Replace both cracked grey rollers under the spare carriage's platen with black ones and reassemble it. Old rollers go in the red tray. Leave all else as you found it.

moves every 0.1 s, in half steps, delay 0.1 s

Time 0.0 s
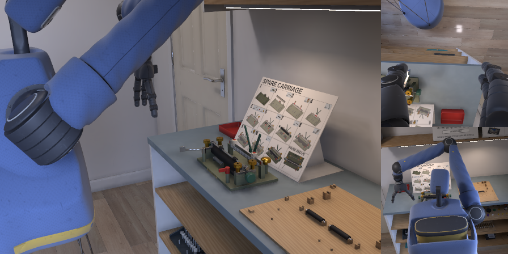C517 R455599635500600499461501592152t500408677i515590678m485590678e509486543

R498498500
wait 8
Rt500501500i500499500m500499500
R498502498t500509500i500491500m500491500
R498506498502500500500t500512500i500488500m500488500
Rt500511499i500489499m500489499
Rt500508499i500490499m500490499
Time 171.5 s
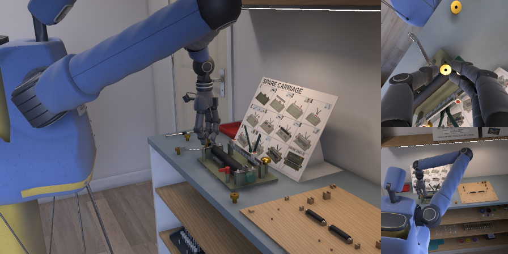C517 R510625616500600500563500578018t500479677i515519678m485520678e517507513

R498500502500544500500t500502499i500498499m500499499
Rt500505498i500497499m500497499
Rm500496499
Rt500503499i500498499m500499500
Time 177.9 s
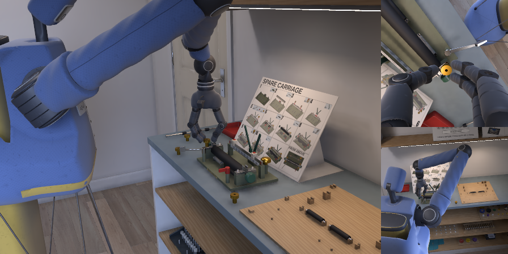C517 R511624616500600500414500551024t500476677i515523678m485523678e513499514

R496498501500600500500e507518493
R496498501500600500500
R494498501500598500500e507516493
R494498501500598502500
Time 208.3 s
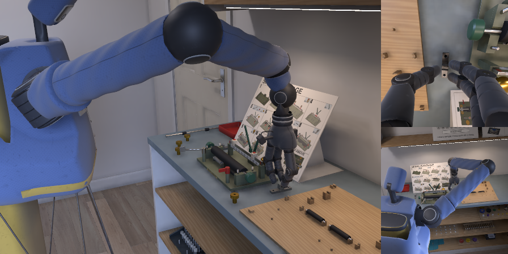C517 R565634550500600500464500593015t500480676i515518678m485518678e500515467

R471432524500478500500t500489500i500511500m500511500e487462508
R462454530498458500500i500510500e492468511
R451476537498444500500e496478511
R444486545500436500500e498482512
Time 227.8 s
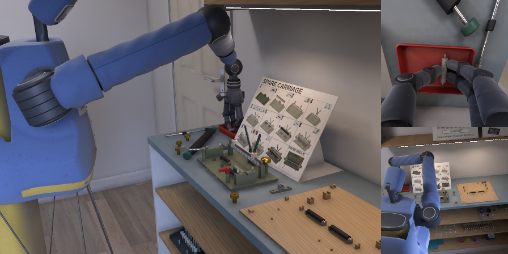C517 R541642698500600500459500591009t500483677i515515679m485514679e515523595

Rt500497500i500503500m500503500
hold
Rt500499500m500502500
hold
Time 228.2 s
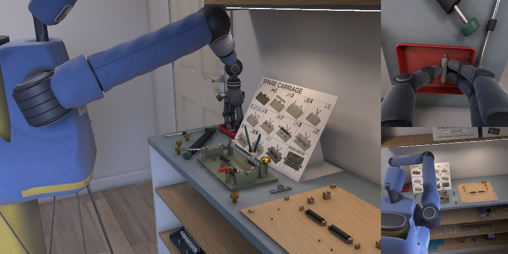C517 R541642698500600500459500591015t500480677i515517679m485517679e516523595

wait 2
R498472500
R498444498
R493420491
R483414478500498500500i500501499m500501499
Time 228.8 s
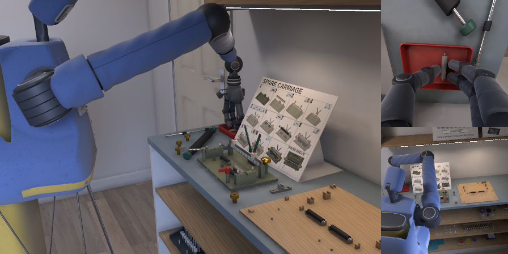C517 R541637698500600500459500591015t500480677i515518679m485517679e515520594

R472426460500492500500e496446456
R463446439500484500500i500501500m500501500
R447472415498476500500
R436488396498474500500
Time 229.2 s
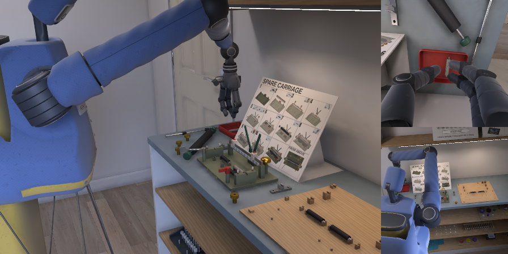C517 R536623690501600501454500589015t500480677i515518678m485518678e514509584

R429496387498472502500e514476391
R429498385500472502500e510476391
R433498384498472502500e506480392
R438498382498472502500e505486392
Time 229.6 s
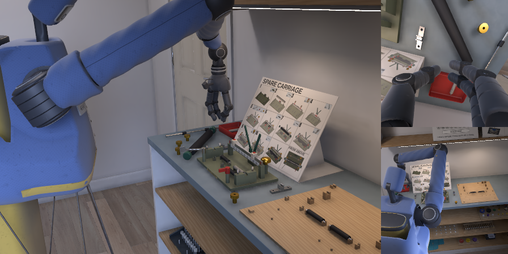C517 R521621664501600501435500576016t500480677i515519678m485519678e517501556

R452500378498472502500e500488387
R467500371498470502500e495490380
R487500369498470502500e490494376
R505498368498470502500e486498373
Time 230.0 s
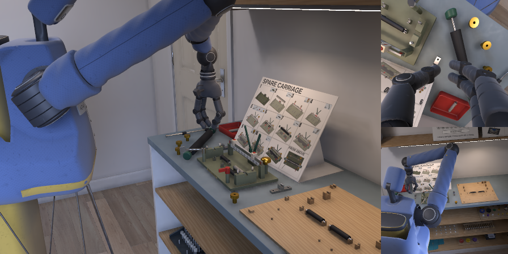C517 R513621639501600501421500561016t500480677i515519678m485519678e515498531

R524498371498470502500e482502375
R538500373496470501500e478506380
R549500378498472500500e473508387
R553500381498474500500e470510389
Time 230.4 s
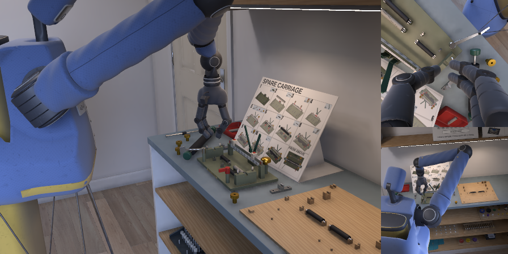C517 R519621611500600501410500543016t500480677i515519678m485519678e510499505

R555498381498474500500e466510394
R556496383498474498500e464512402
R557496380498472498500e462514405
R557498380498472498500e460516409
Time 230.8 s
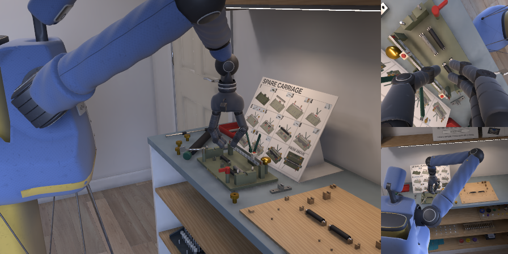C517 R531621586500600501403499525016t500480677i515519678m485519678e502501483

R555498381498474498500e460516417
R555500381498474498500e460520423
R556498383498474498500e459518429
R558496382498474498500e462518435
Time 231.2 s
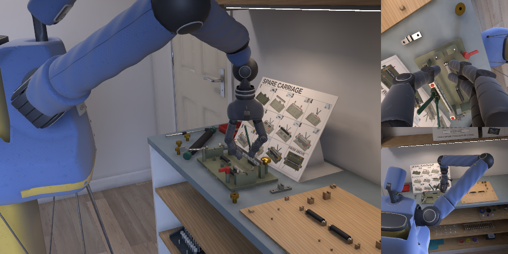C517 R543621561499600501400499506016t500480677i515519678m485519678e493504466

R558496384498474498500e465518442
R562496384498474498500e468516450
R566498385498474498500e474516461
R571498389497474496500e482514472
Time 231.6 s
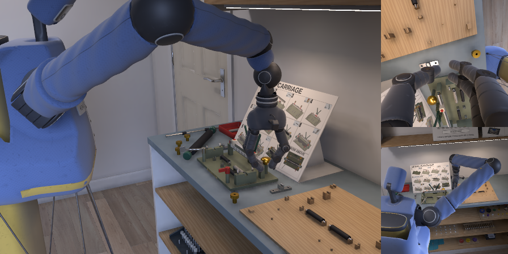C517 R554621539499600501401499489016t500480677i515519678m485519678e487507457

R573498390497472496500e489512481
R574496394498474498500e497508490
R569500405496476499500
R557506423495480497500
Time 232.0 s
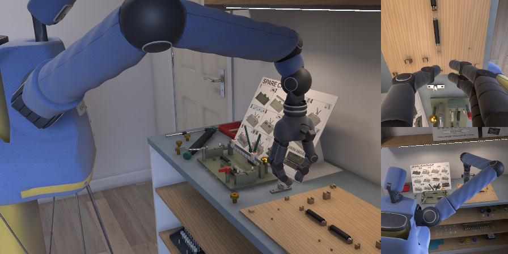C517 R571621514499600501405499468016t500480677i515519678m485519678e484509452

R539522448497486496500
R525534466498492498500
R512542484498496498500e516536496
R505542495e515548490
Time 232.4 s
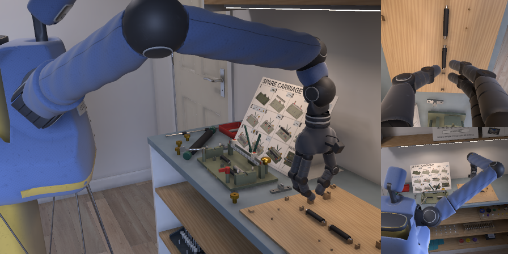C517 R578626503499600501409499459016t500480677i515519678m485519678e485512451

R498526500e508538489
hold
hold
hold
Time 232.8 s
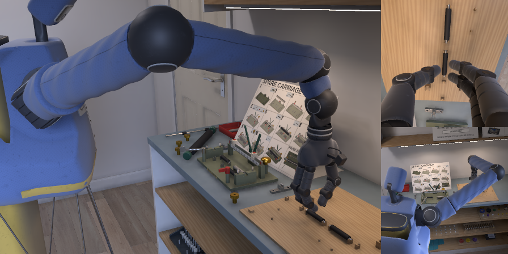C517 R579632503500600500409500459016t500480677i515519678m485519678e487518450

hold
hold
R500510498
R499520496
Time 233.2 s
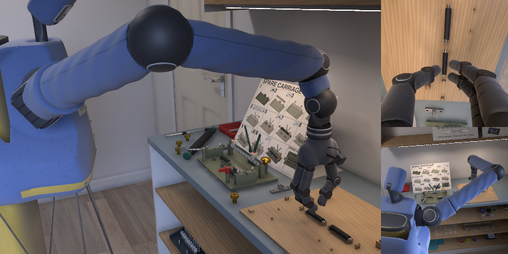C517 R579632503500600500409500459016t500480677i515519678m485519678e487518450

R497524496
R497516496
R498508498
hold
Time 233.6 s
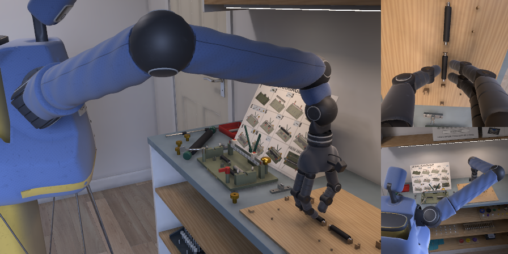C517 R579637501500600500409500459016t500480677i515519678m485519678e488520449

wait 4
R498496502
hold
hold
R496496503
hold
hold
R498500502
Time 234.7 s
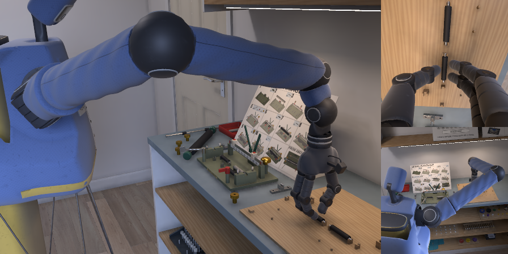C517 R579637502500600500409500459016t500480677i515519678m485519678e488520449

R498504502
R498508500
R496506501
R496502501
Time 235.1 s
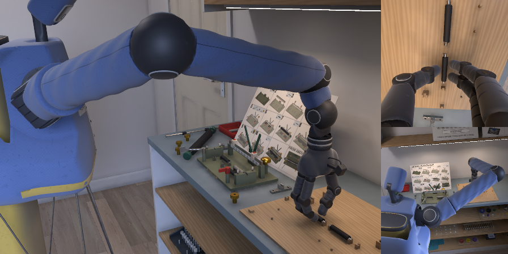C517 R579639502500600500409500459016t500480677i515519678m485519678e488521449

R496498503
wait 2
Rt500505500i500495500m500495500
Rt500506500i500494500
Rt500506500i500494500m500494500
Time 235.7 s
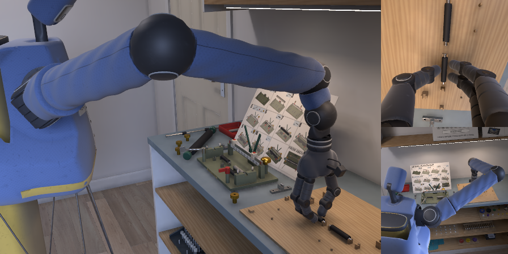C517 R579640502500600500409500459012t500483677i515517678m485517678e488521449

Rt500501500i500494500m500494500
Rt500503498i500498499m500498499
Rt500506497i500496498m500497498
Ri500498498
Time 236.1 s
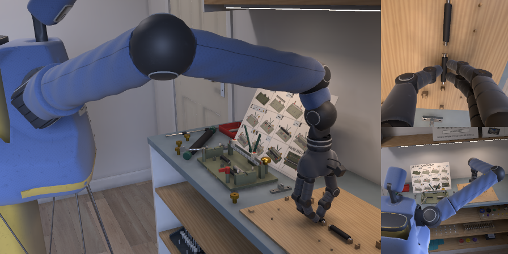C517 R579639502500600500409500459007t500484677i515513679m485513679e488521449

Rt500507498i500496499m500496499
Ri500496499m500496499
hold
hold
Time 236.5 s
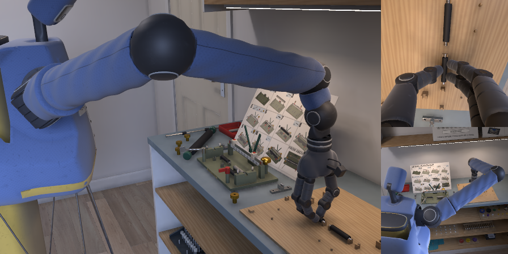C517 R579640502500600500409500459006t500486677i515514679m485514679e488521449

R498490500
R498480500
R498466502
R497454505
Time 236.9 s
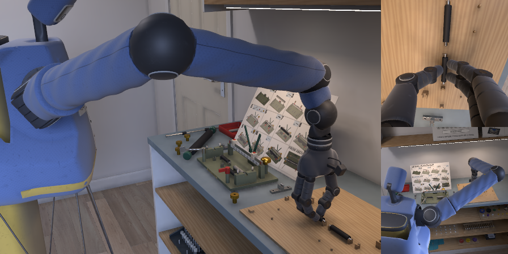C517 R579637501500600500409500459006t500486677i515514679m485514679e487520449

R495436507e493472507
R492426511
R484434527502500498500
R472456544501500496500
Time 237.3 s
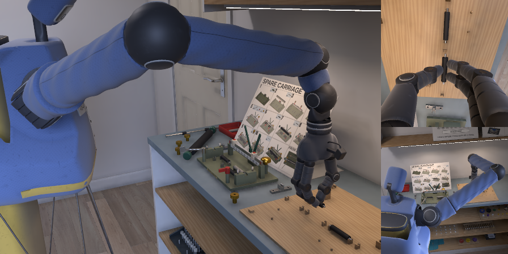C517 R578627503500600500409500459006t500486677i515514679m485514679e485515449

R457478565503500493500
R448490584503502493500e491500491
R441496593505502493500e495500495
R439496598505502491500e498500498
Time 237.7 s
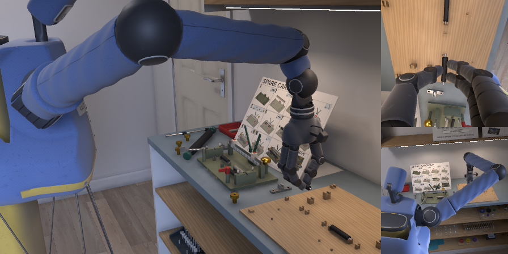C517 R569621517506600502409506460006t500486677i515514679m485514679e482513447

R437496596505500491500e500502498
R437496596505500491500e505502503
R437496598507502491500e510498511
R437498598507502493500e514498516
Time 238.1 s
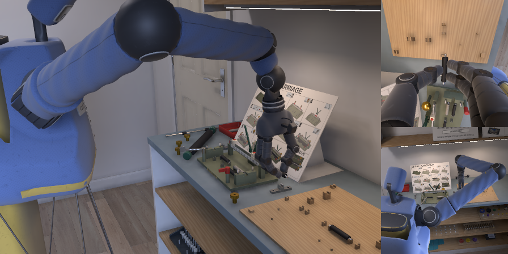C517 R559621534512599504409512460006t500486677i515514679m485514679e482512448

R437498598505502493500e519494521
R439498596505500491500e522492529
R437498598505500491500e525488533
R439496596507500491500e524482539
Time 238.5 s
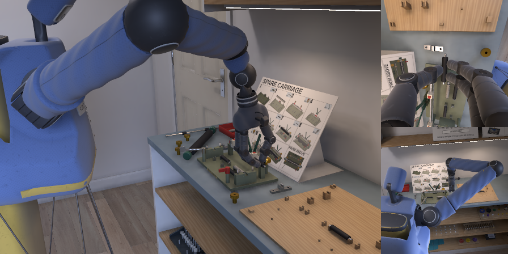C517 R545621557519598507410520462006t500486677i515514679m485514679e488508456

R439496596507502491500
R437496598505502491500
R439498596505502493500t500505498i500495498m500495498
R439498596505500493500e535476572
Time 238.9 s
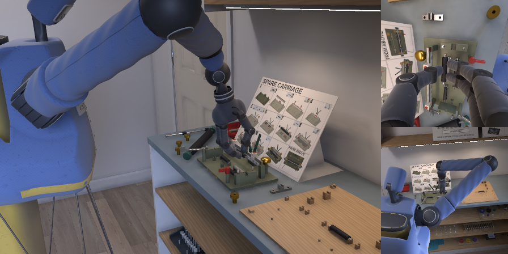C517 R534621574525596509411527464006t500486677i515514679m485514679e493504466

R441498592505500491500e534472580
R444498587505500491500e532474584
R455506567505500493500e528490567
R468518547503500495500
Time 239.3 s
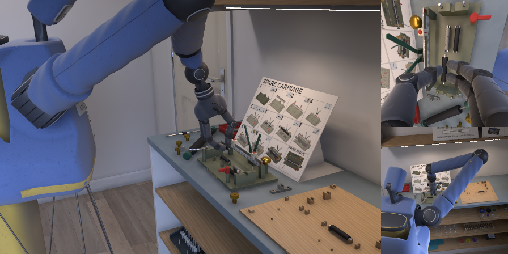C517 R523621593531594512412534465006t500486677i515514679m485514678e501497485

R480536527
R488550518
R493554509
R496546503e522534509
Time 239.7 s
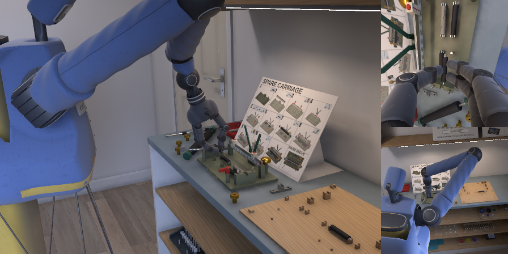C517 R518630601533593513413536466006t500486677i515514679m485514678e509501496

R496526501
hold
hold
hold
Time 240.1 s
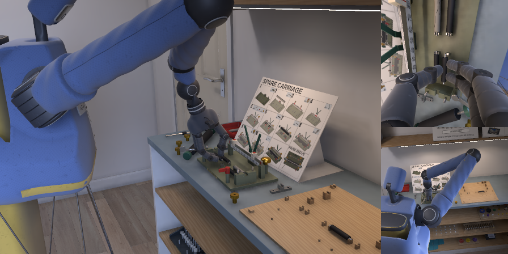C517 R518635601533593513413536466006t500486677i515514679m485514678e510503497

R498498502
R500502502
R500506502
R498510502
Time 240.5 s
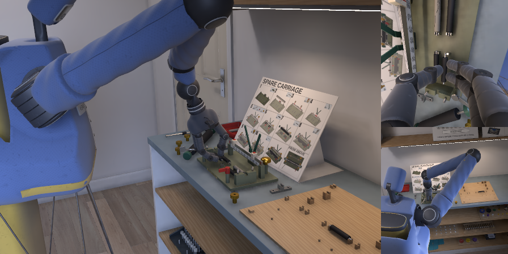C517 R518636601533593513413536466006t500486677i515514679m485514678e510504497

R498510502
R498508502
R498508502
R496508501
